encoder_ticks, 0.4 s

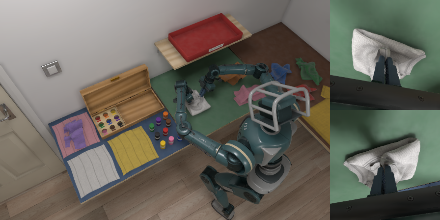R joints 82 34 -82 87 95 -76 -26, 521 -93 71, 2 35 -94, -97 23 6, 4. L joints 82 11 -79 58 97 -87 -57, 546 4 67, -15 -31 -94, 97 -24 -8, 4. Torso joints 262. Base. Camera -69 864 1570, 38 -39 -84, -70 -72 2
2981,2440,1114,3034,3129,1182,1757,4,2978,2176,1151,2713,3151,1060,1400,4,262,0,0,2048

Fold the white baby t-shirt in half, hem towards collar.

2994,2444,1110,3050,3076,1206,1762,0,2985,2185,1156,2736,3118,1103,1397,6,262,0,0,2048
